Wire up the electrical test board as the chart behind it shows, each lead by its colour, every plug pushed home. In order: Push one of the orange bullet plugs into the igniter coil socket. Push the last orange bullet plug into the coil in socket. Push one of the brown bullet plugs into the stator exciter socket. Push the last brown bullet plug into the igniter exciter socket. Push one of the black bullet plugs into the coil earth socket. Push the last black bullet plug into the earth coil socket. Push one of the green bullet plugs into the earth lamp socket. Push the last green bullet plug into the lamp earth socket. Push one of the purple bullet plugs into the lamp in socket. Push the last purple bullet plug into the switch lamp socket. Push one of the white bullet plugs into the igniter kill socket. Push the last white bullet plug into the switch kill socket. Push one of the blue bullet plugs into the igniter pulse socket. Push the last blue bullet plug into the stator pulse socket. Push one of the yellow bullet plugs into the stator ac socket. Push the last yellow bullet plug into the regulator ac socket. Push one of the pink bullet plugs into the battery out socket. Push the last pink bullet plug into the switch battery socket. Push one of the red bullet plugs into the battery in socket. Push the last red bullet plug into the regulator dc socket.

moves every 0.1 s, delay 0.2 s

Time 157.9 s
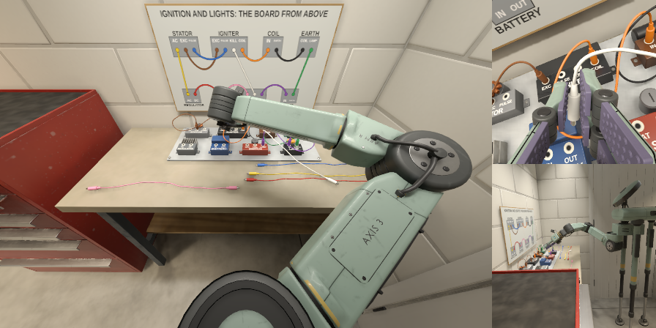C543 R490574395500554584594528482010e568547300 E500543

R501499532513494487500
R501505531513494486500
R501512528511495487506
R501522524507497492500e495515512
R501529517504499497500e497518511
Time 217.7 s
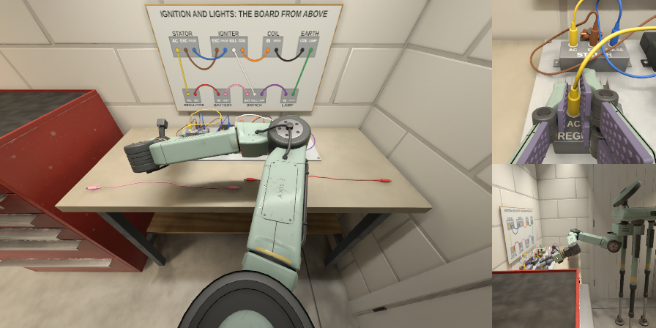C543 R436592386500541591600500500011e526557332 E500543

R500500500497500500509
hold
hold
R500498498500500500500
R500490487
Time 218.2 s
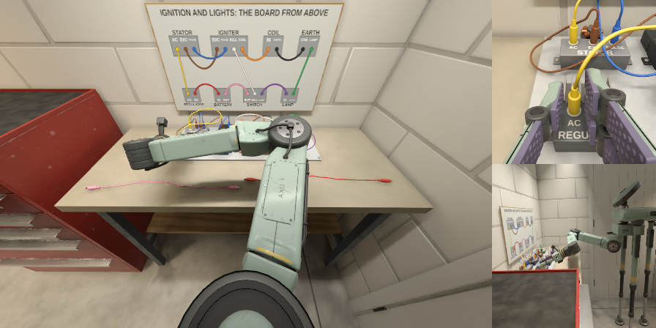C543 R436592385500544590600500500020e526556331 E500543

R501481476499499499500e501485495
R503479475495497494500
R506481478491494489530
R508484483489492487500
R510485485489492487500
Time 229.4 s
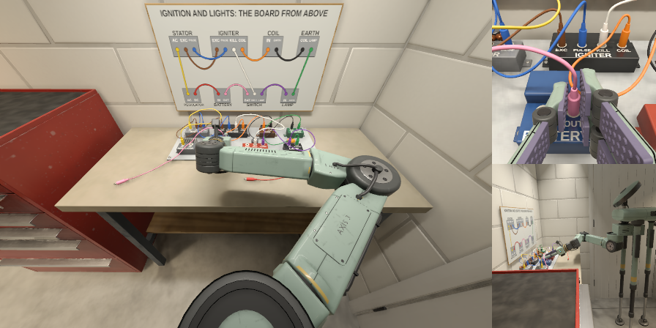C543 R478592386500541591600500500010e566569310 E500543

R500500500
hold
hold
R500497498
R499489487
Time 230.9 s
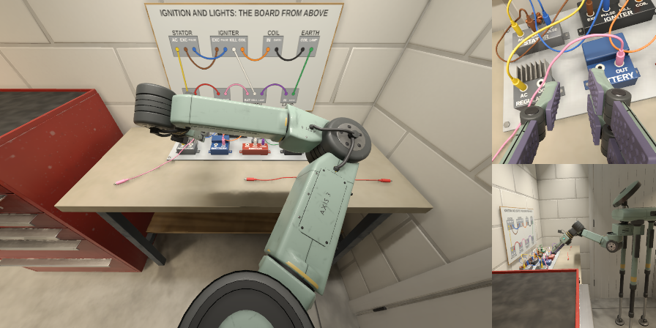C543 R456574366500572569595522477034e543550322 E500543

R461501487486510508500e460488512
R461501487486510508500e462482506
R461501487487511507500
R461503487487511506500
R461505487486511506500
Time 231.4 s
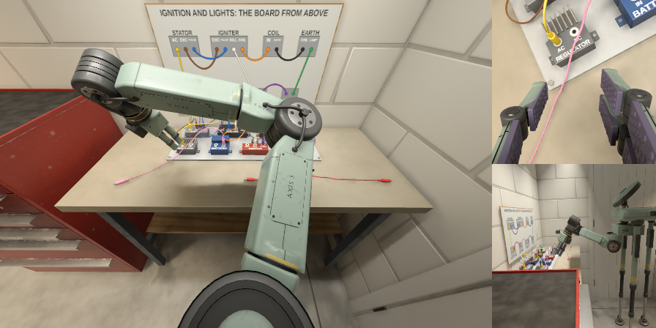C543 R434574359501588548584525452049e521544328 E500543

R462508487486511505500
R462511487486512505500
R464514488487512504500
R464517487487513503500
R465519487486512503500e467506500
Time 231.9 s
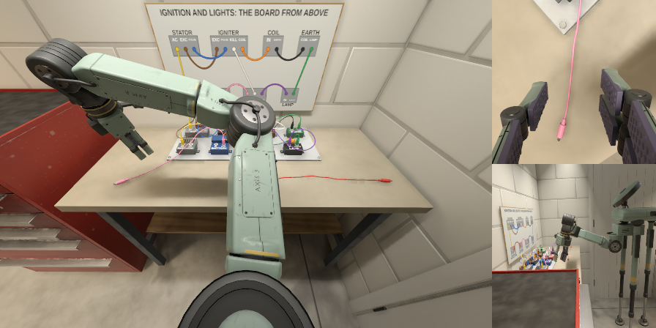C543 R414579352501597523569516429049e499547332 E500543

R467520488487512503500e471504498
R470519490489510502500
R474517492492507501500
R485510495
hold
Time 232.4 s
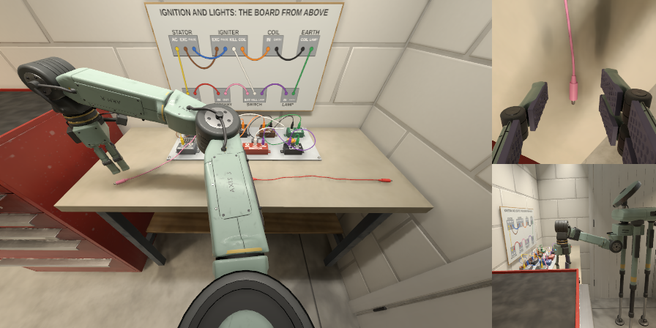C543 R396589345501600500552499415049e483551331 E500543

R500500500
R500500501
R500502501500500500476
R501513500
R502525500
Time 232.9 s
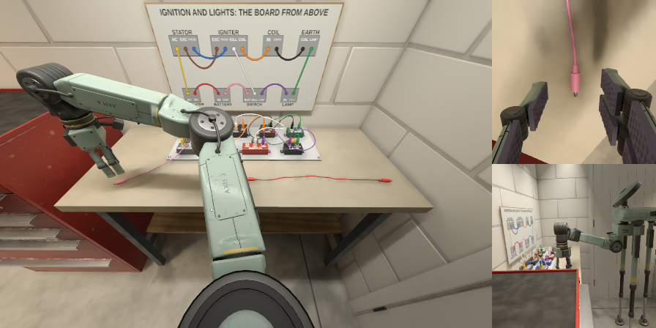C543 R395590345500600500552500415049e481551331 E500543

R501529500500499500500
R501526500
R500519500
R501514500
R500507500
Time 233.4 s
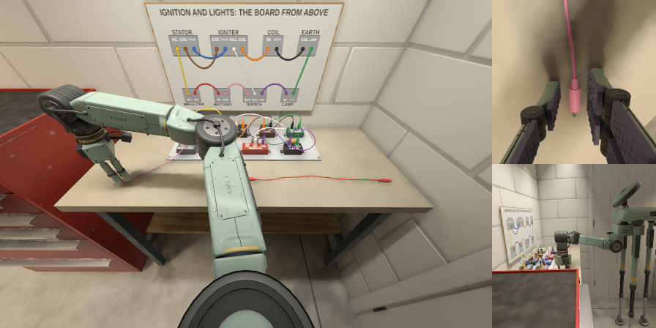C543 R396603345500600500553500415025e484557333 E500543

hold
hold
R500500500500500500474
hold
hold
hold
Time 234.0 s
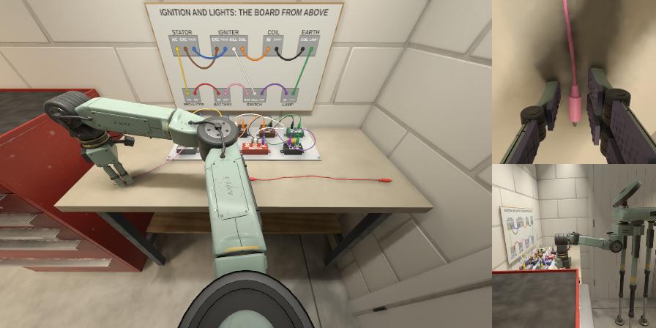C543 R396604345500600500553500415024e484558333 E500543

hold
hold
hold
hold
hold
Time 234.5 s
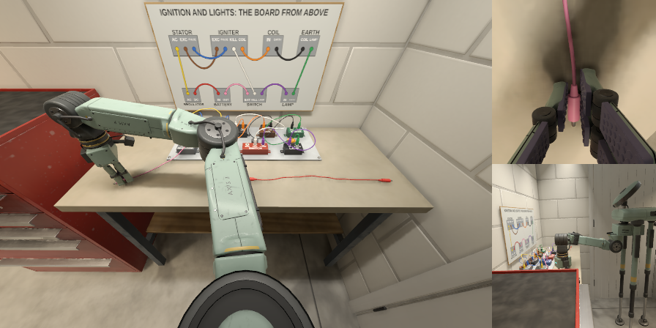C543 R396604345500600500553500415011e484558333 E500543

hold
R501487501
R504473502501499500500
R508461504504496500500
R512455507508494500500
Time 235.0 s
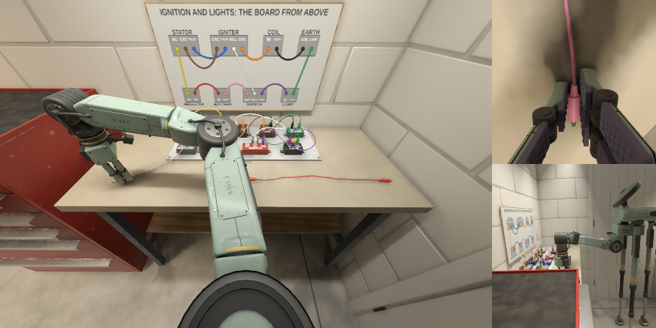C543 R397599346500600501553500415010e484555333 E500543

R520456511511492499500
R529460515512491498500
R536469519512490498500e532484497
R541475522512490498500
R544481524512491497500
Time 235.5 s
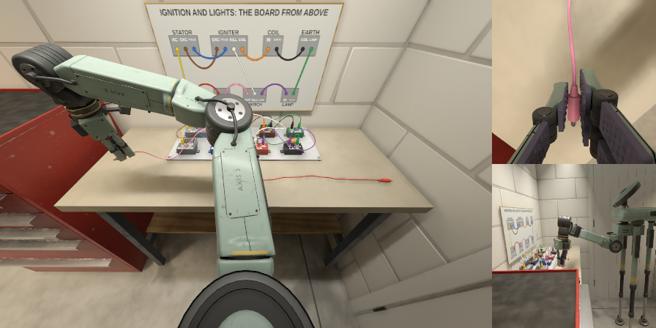C543 R411576354500598522567517428010e495543330 E500543

R546482524512491496500
R545484523512491496500
R544484524512491496500
R545484524512491495500
R545483524512492495500e541499488
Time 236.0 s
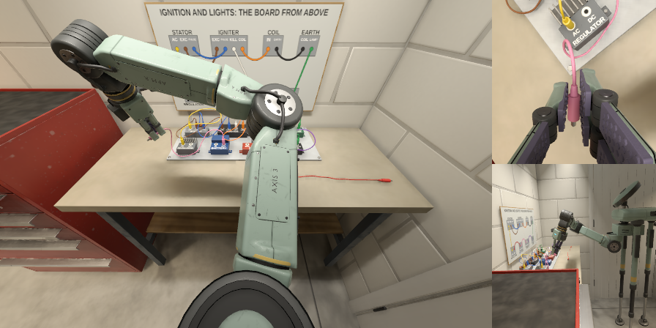C543 R434567366500591542579526444010e519538326 E500543

R545483524513492495500e540502487
R546483524513492494500
R545484523512492494500
R545483523512492494500
R545483524513493493500e535508482
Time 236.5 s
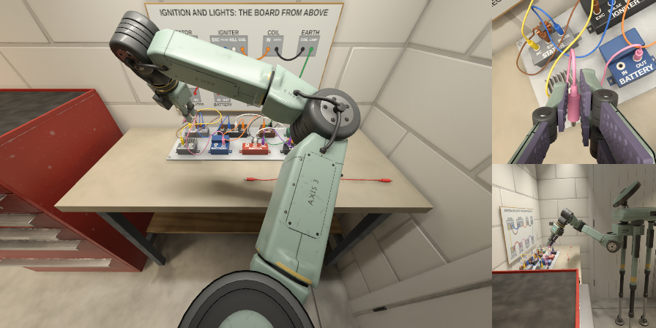C543 R458558379500579562589528464010e541538318 E500543

R544483524513494493500e531520489
R545484524512494493500e530523489
R546485524512494492500e531517483
R548487522513494492500
R547494520513494492500
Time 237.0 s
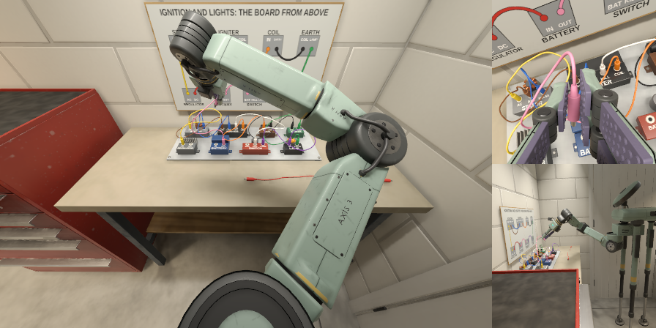C543 R485549393500561580596521483010e558547310 E500543

R543511514513495491500
R533528505513496491500e532525471
R519540495512496491500e528525472
R507548488512496491500
R500549485511496492500
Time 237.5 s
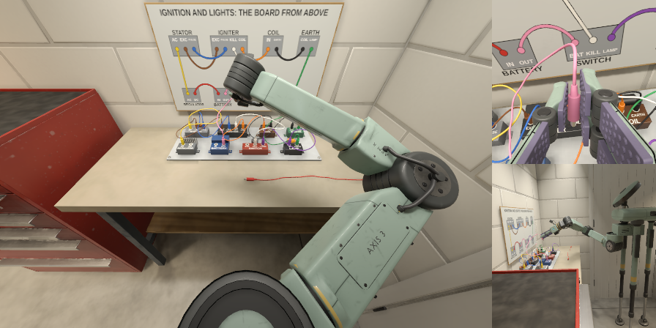C543 R503558397501542591599509495010e575559296 E500543

R499546484508497494506
R499539486504499497500e508526491
R499535488502500498500e506521493
R500527491e505515494
R501520493e503512496
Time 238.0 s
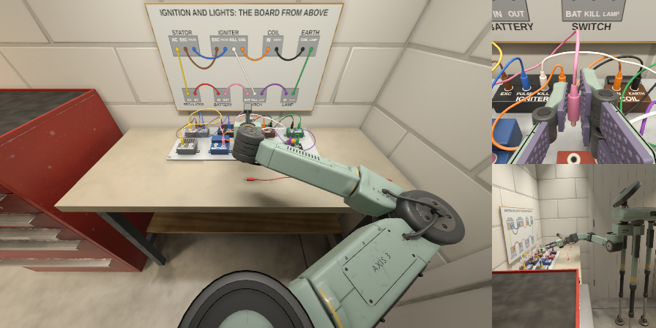C543 R502581389500529596600500500011e582575289 E500543

R500510496e501507499
Re500501500
R500500500
hold
hold
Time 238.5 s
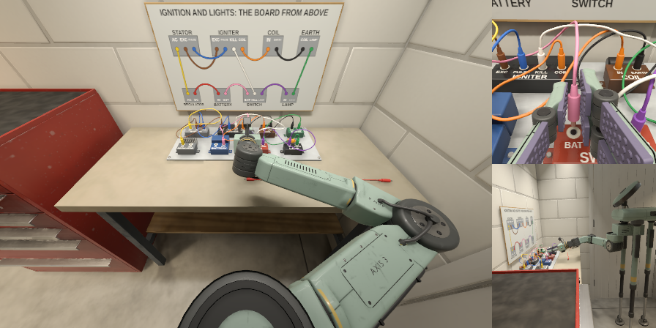C543 R502586387501529596600499499011e582578288 E500543

R500506500
R500511500
R500510500
R500506500
R500503499497500501500
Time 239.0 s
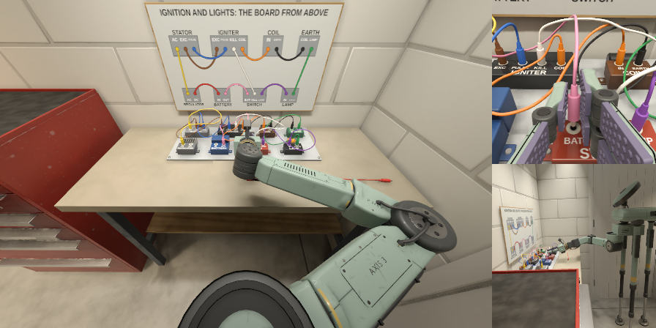C543 R503590387501529596600499499011e582580288 E500543

R500502498493500501500
R500501495489500500500
R499501494488500500490e500477501
R499502496492500500500e499483501
R499503498e499495501
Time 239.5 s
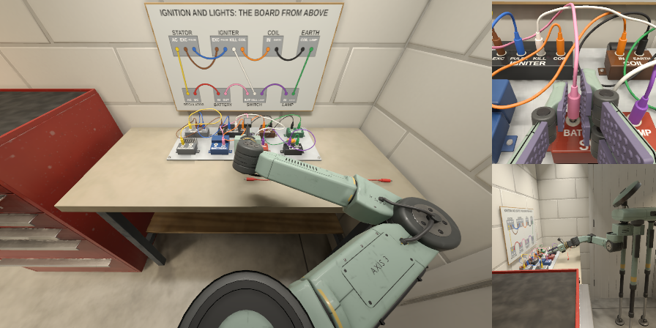C543 R503590386501542591600500499011e582575288 E500543

R499507499498499500500
R499510499
R499512499
R499514499
hold
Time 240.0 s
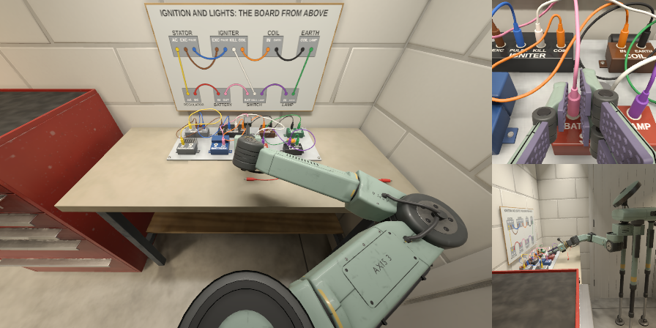C543 R503591386500542591600500500010e582575288 E500543

hold
hold
R500506500
R500502500496500500510
R500500500497500500509
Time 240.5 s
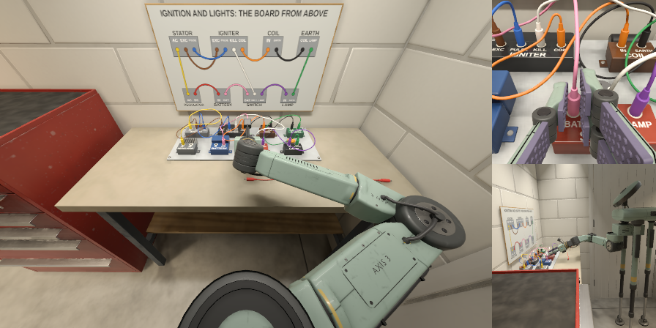C543 R503591385500542591600500500010e582575288 E500543

hold
hold
R500498498
R500491488500501501500
R500483478499501502500
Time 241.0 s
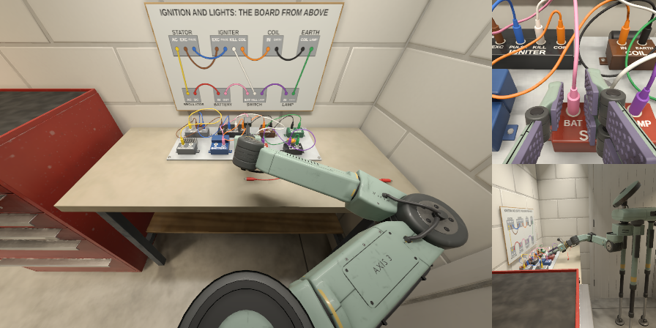C543 R503591385500544590600500500020e582574288 E500543

R500483478495504506500
R501488484491506511500e499490499
R500491488489507513500
R501491489489508512500
R501491490489509512500
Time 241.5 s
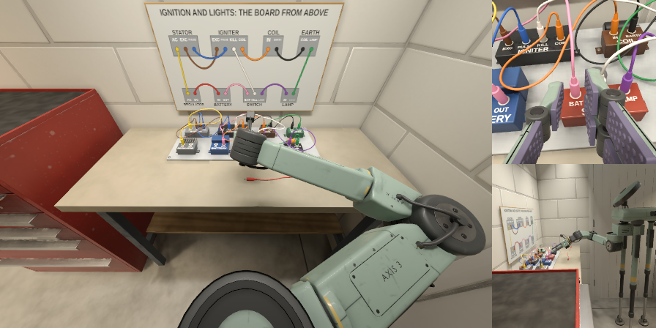C543 R503584375500554584599513492020e583570286 E500543

R501491490490509512530
R502490490490510512500
R502490490489510511500
R502490490489511510500
R502491489489511510500
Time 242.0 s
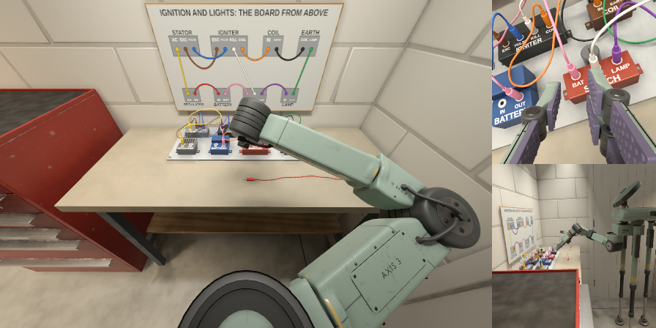C543 R504579370500569572590531471032e581566289 E500543

R502492489490511510500
R503492489490511509500
R503494488489512508500
R503496486489512508500e497482497
R503498485489513508500e500477490
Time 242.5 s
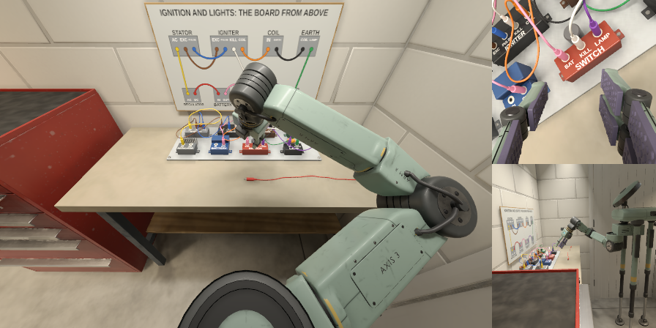C543 R505574363500583555573537443050e578561292 E500543

R504499485489513508500e500482491
R504503486489513507500e499490496
R503506487490513506500e499488494
R503508488490514505500e499483491
R503509489489514505500e498486494
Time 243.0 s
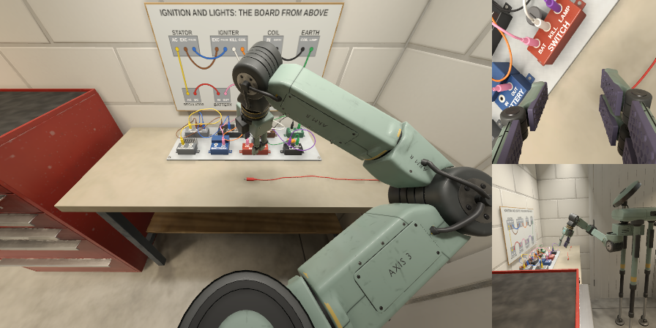C543 R507575355500593538552532421050e578553288 E500543

R502511491489514505500e498493499
R502512492489514504500
R502513492489514504500
R502513493490514503500
R501514493490515502500
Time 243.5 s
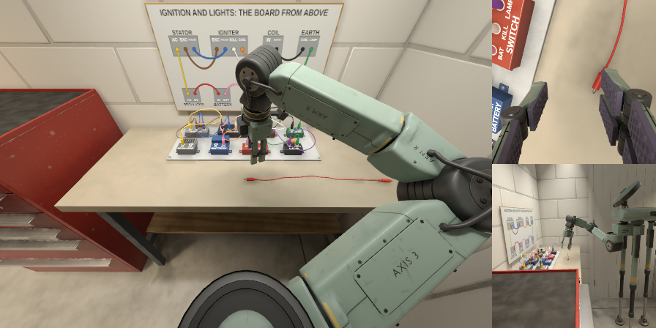C543 R508582350500598518526518405050e577548287 E500543

R501513493490515502500
R501514494490514501500
R501515494491512501500
R500510496494507500500
R501503499498503500500
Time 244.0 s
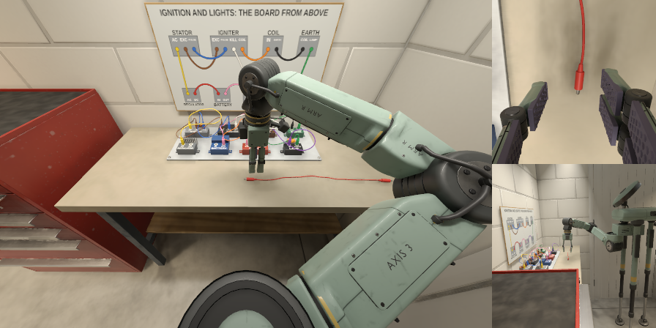C543 R509589347500600502502502400050e576548289 E500543

hold
hold
R500513500500500500476
R500526500500501500500
R500530500e505515501
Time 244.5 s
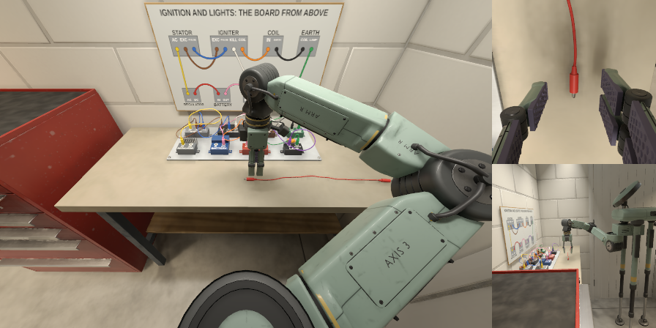C543 R509591347500600500499500400050e576548289 E500543

R500525500500501500500e504514502
R500519500
R500513500
R500507499
hold
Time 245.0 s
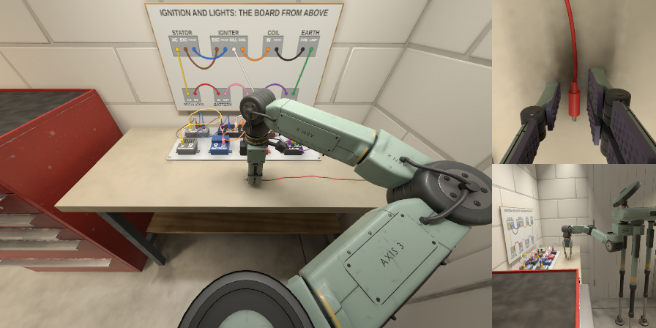C543 R509604347500600500498500400026e578555290 E500543

R500500500
R500500501500500500474
hold
hold
hold
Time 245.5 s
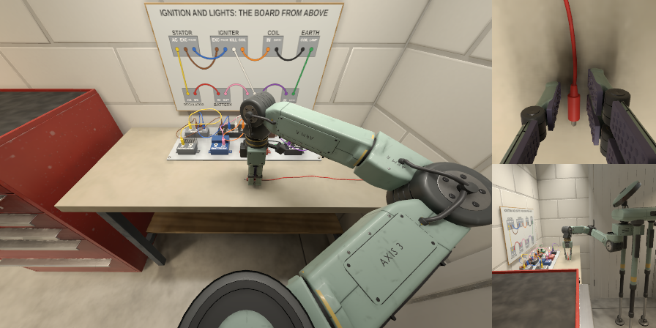C543 R509604347500600500498500400016e578555290 E500543

hold
hold
hold
hold
hold
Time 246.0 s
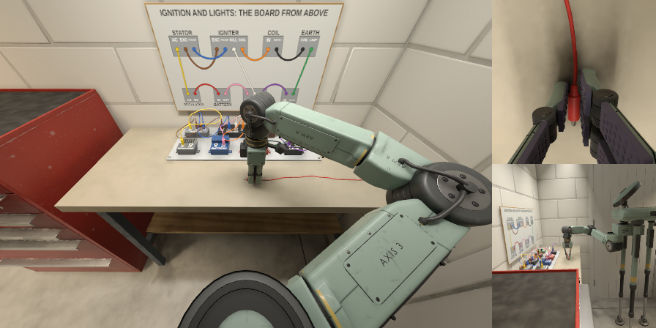C543 R509604347500600500498500400010e578555290 E500543

hold
R500487500501499500500
R500475500503497500500
R500473500506492500500
R499476502510488499500
R498479504511486498500
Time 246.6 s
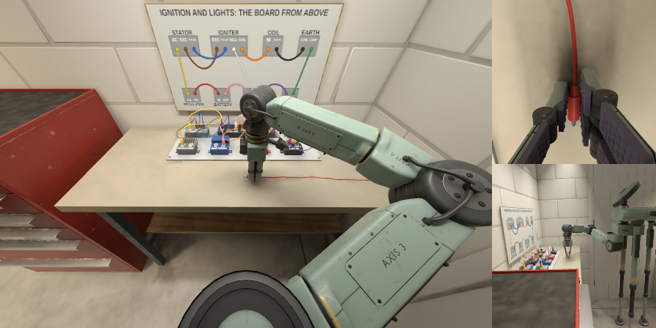C543 R509598347500600503502503400010e578552288 E500543

R496480505511486498500
R494481506512486498500
R493481507512485497500e501501499
R491482509512485496500
R490485511512486495500
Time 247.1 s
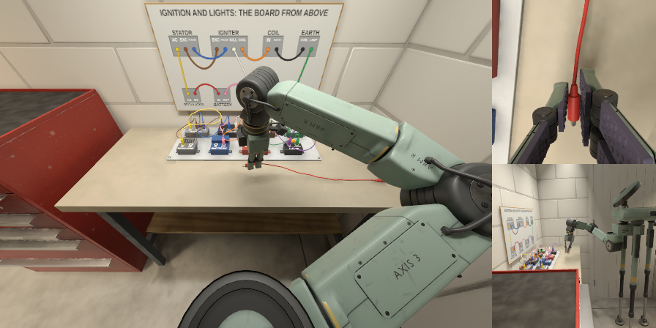C543 R507586349500597524528523407010e579550285 E500543

R488488512512487495500
R486489513512487495500
R486491514512487494500
R486493515511487493500
R485495515511487492500
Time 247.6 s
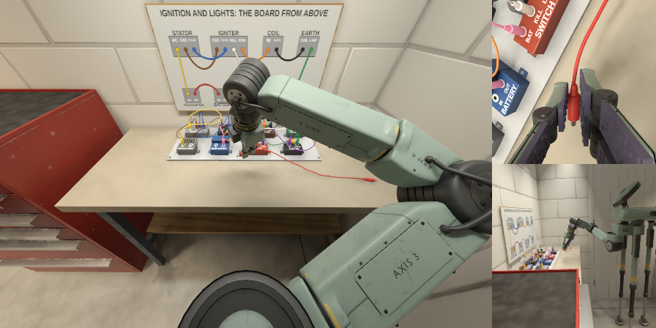C543 R500579355500589545553538424010e577549287 E500543

R484495515512488492500
R485495515513488492500
R485496515512488491500
R485496515512489490500
R485496514512490490500
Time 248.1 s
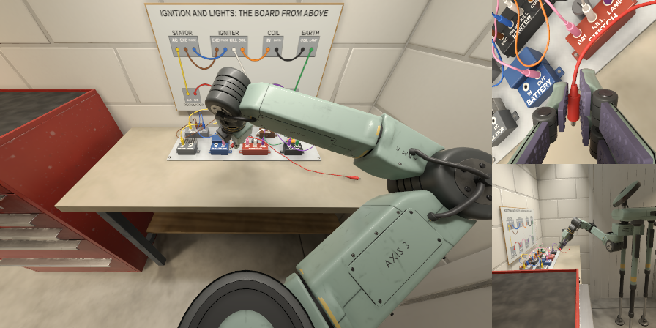C543 R492576364500577563574542448010e574547292 E500543

R484496514512489490500e492501511
R485496515512490489500e493511517
R485496515512491489500e492509517
R485496514512491488500
R485496514512492488500e490499512
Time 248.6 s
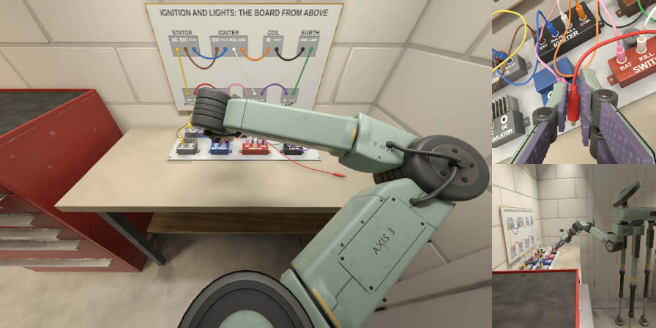C543 R483574372500560580591533475010e569547298 E500543

R484497515512492488500e490509517
R485500515512493487500e489507516
R485503515512493486500
R486506514512494486500
R488510514511495488507
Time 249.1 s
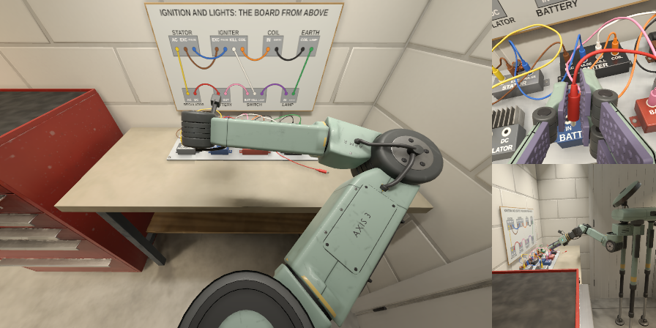C543 R475573380501541591599513493010e563548306 E500543

R491519512507497492500
R493527511504498495500
R496527508
R499521504e498508506
R500512501
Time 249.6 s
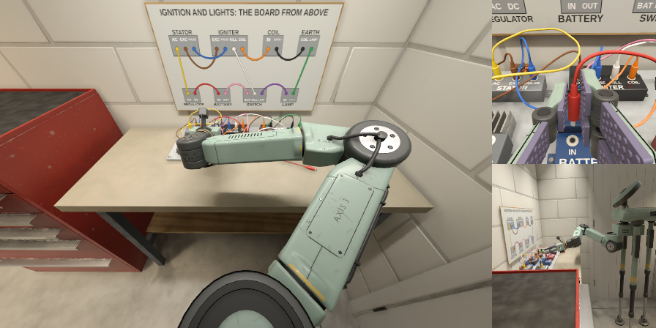C543 R470582386500529596600500500011e558551312 E500543

hold
hold
hold
hold
R501505500
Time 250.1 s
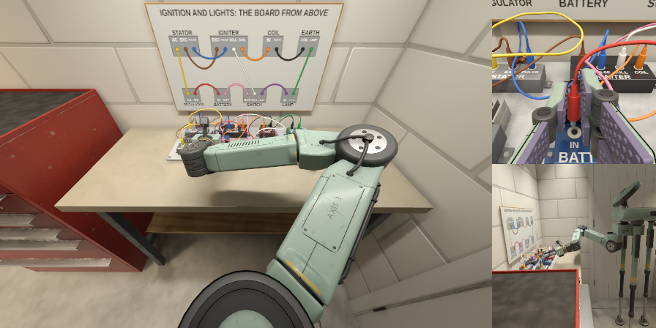C543 R470587387500530596600500500011e558552313 E500543

R501510500
R500511500
R500506500
R500503499497500500500
R500502497493500500500
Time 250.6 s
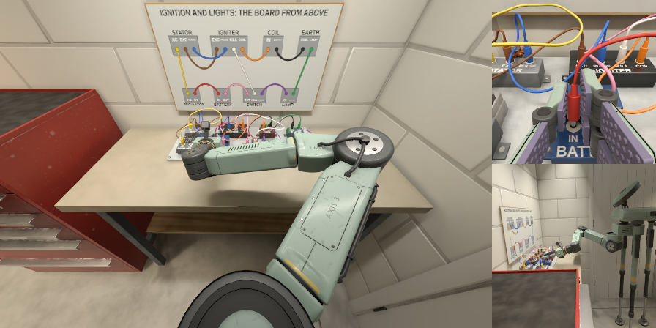C543 R470590387500530596600500500011e558554314 E500543

R500501495490500500500
R499501494488500500490
R499502496491500500500
R499503498
R499507499
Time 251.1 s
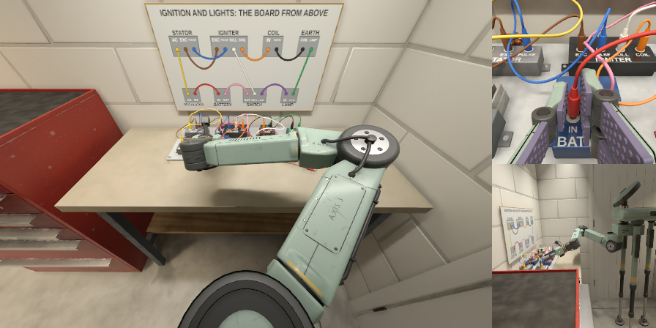C543 R470590386501543590600500499011e558552313 E500543

R499510499e500501501
R499513499e500502501
R499516499e500505502
Re500505502
hold
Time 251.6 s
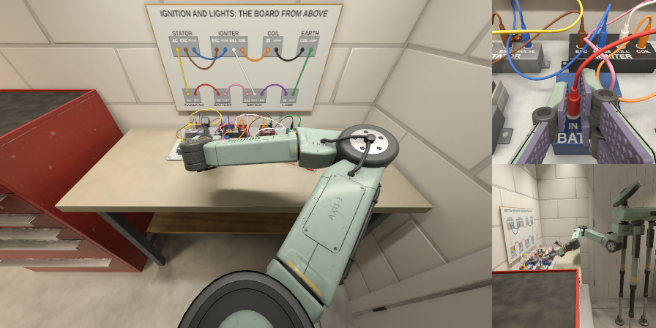C543 R470592386501541591600500499010e558552313 E500543

hold
R500506500
R500501500496499500510
R500500500
hold
hold
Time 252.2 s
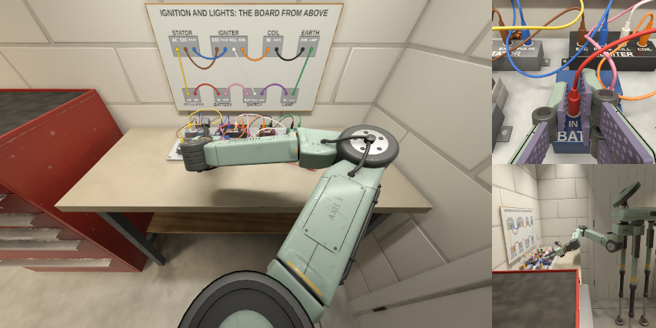C543 R470592385500544590600500500015e558552312 E500543

R500498498
R501489486
R502479475499500499500
R508473473495498494500e512491486
R516473478490495490540e517493480
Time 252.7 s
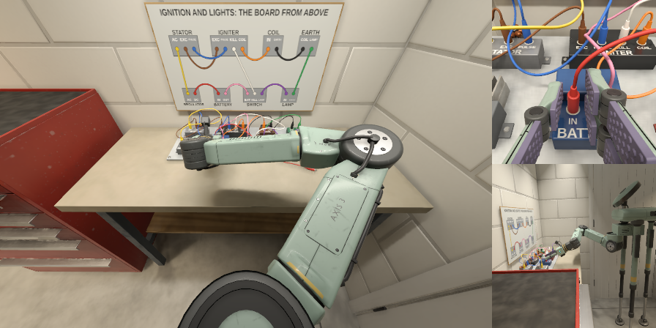C543 R471587380500544590600499500021e559549310 E500543

R524476485487493488540e520489473
R529479491487492488540e521498475
R533485494487491488540e522512480
R537491495487490489538e520512479
R538494495487490489500e519507477
